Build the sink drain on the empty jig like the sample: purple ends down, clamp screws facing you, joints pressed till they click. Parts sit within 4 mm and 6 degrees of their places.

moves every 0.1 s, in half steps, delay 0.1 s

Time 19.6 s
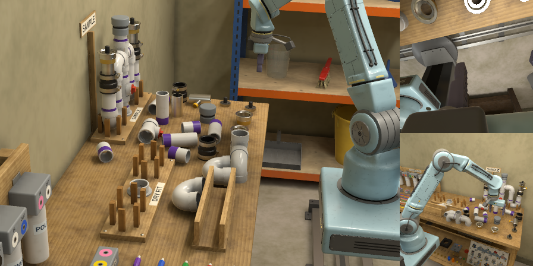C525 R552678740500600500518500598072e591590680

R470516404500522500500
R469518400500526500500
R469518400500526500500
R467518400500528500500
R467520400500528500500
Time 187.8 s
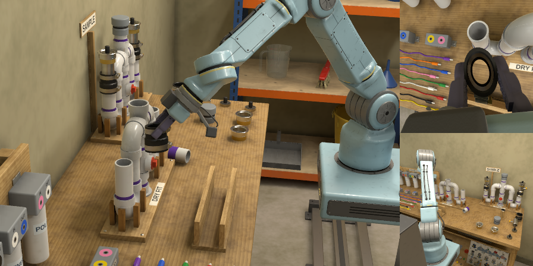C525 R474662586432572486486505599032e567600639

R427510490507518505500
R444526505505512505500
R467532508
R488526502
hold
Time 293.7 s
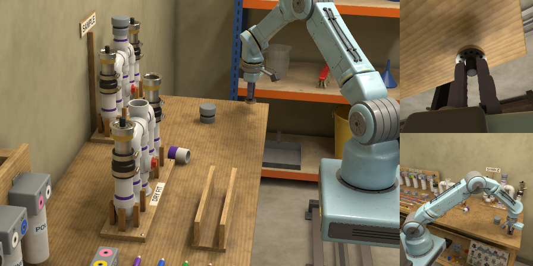C525 R549711778500600500540500592012e585615720

R449438427
R446446422
R444452420e485460448
R444452418e487464447
R444452418e485466446
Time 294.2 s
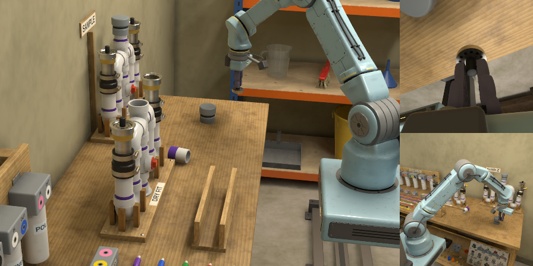C525 R534696757500600500540500592012e581602705

R444450418e485470446
R444452418e487474447
R444450418e488476449
R444452420e488478451
R444452420e486482454
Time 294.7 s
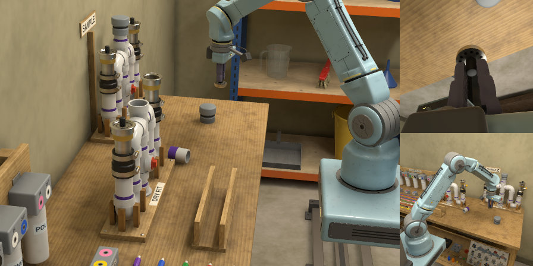C525 R519682734500600500540500592012e577595690

R444452420e487486456
R444450418e487488458
R444450418e485492460
R444452420e484494462
R446454420e482498464
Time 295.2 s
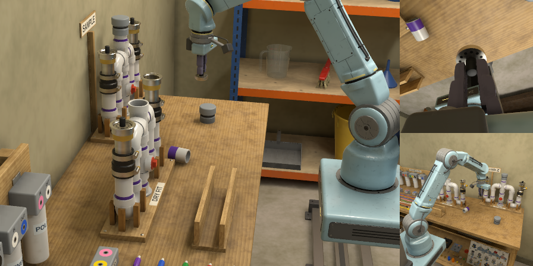C525 R503669712500600500540500592012e573592679

R446452418e480500467
R444452418
R444452418
R444452418
R444452420
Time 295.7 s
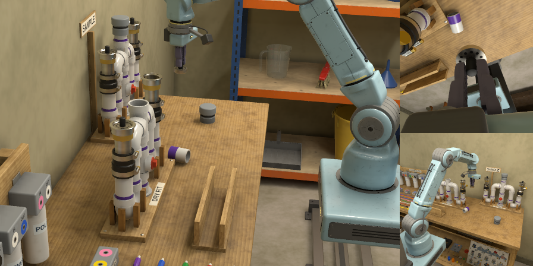C525 R488655690500600500540500592012e566593670

R444452418500500500500
R446456420
R449472427
R457490438
R473510462
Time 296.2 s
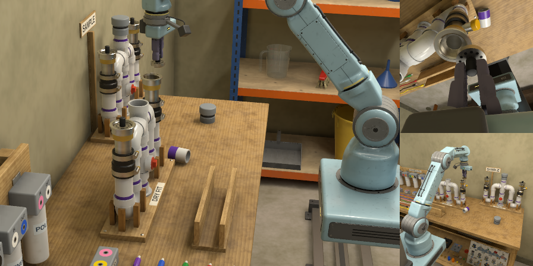C525 R474646669500600500540500592012e555600661

R487522482
R495518495
hold
hold
hold
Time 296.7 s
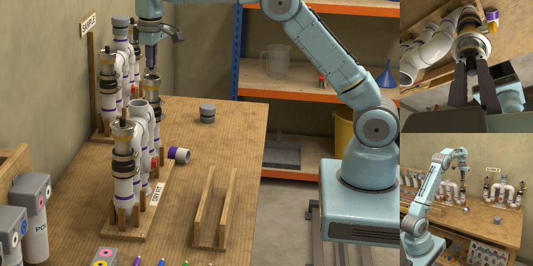C525 R472649667500600500540500592012e553601660

R500506502505500503500
R500510500507500507500
R500510500505500505500
R500510500
R500514502
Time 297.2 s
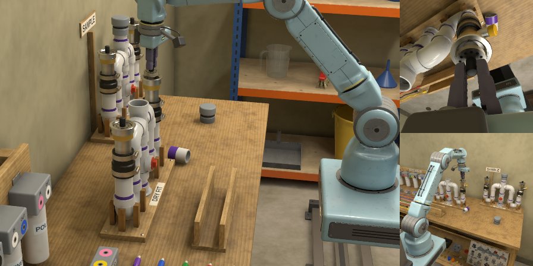C525 R472651667497600504540498592012e555599659

R500516500
R500516500
R500514500
R500518500
R498524500
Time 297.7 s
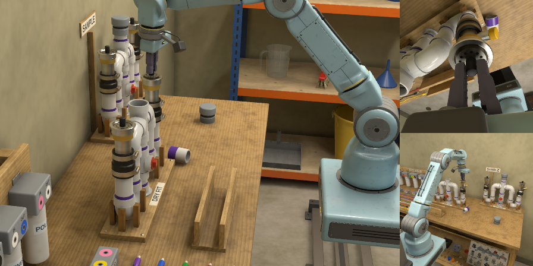C525 R472654667496600504540498592012e555599660

R498530500
R496526501
R498522500500500498500
R498520500
R498514500
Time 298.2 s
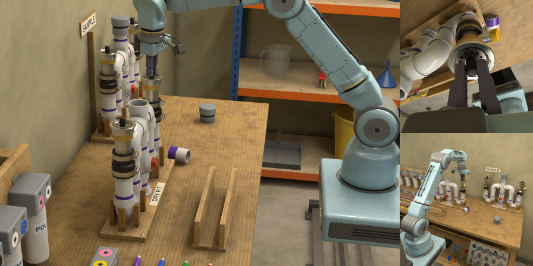C525 R472656667497600503540498592012e555600660

R498506500
R500502500500500500500
R500500500
hold
hold
R500500500500500500540
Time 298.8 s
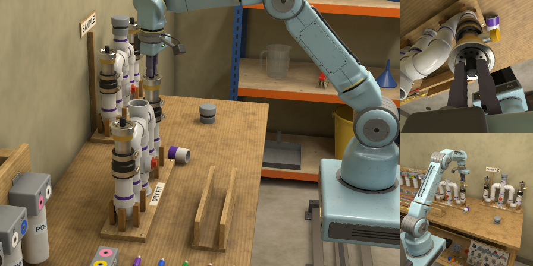C525 R472656667497600503540498592012e555600660

R500500500500500500540
R500500500500500500540
R500500500500500500535
hold
hold
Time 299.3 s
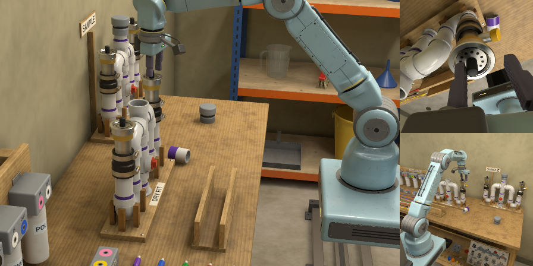C525 R472656667497600503540498592057e555600660

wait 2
R500498500
R500496498
R497482496
R498458498500500502500
R513462504501500506500
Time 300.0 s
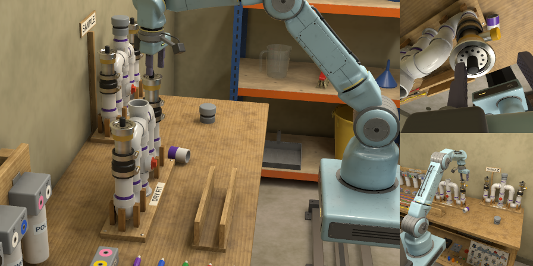C525 R472653667497600503540498592058e555599659

R540492510502500510500
R565516513502500514500
R582518515503500516500
R584526516503500516500
R571550514503500516500
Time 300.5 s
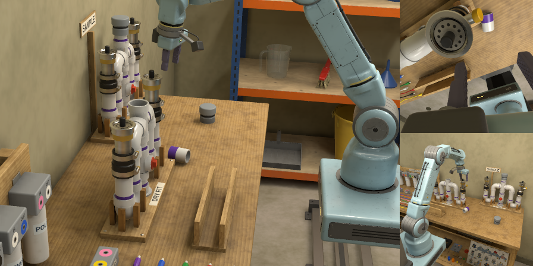C525 R487652670485599505540501592058e576585659

R553574512505500517500
R536586508505500517500
R523592506503500518500
R515594506503498518500
R511596504503498518500
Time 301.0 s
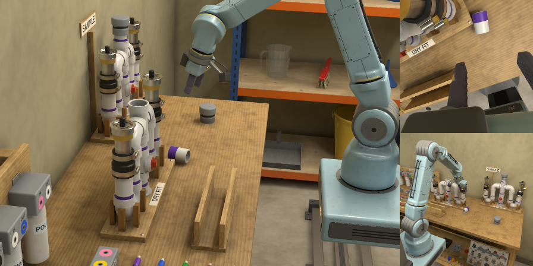C525 R498674672469595508540505592058e582583659

R507596503503500518500
R505598503505500517500
R504598501505500515500
R500590502502500514500
R495576505502500512500
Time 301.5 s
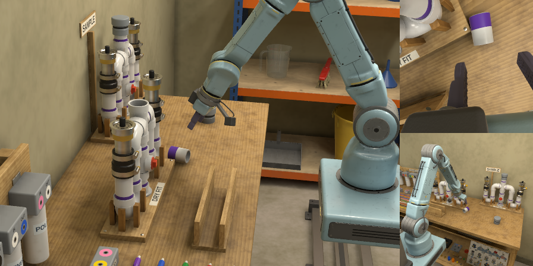C525 R500701673455589511538508592058e567590657

R493560505
R492542501
R494524501500500502500
hold
R498502500
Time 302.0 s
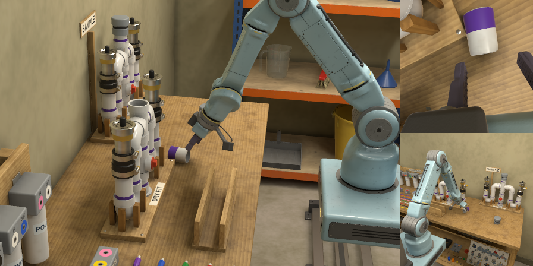C525 R498713674451586512538509592058e558597655

hold
hold
R494510503
R485524505
R475542506
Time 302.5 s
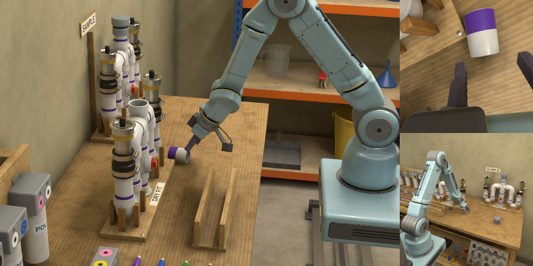C525 R497715675451586512538509592058e555599656

R473550507e453544498
R481538507
R491518508
R499506508
hold
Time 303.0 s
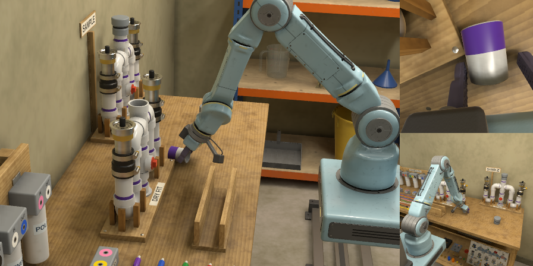C525 R492724677451586512538509592058e548606657

hold
hold
R500500500500500500468
hold
hold
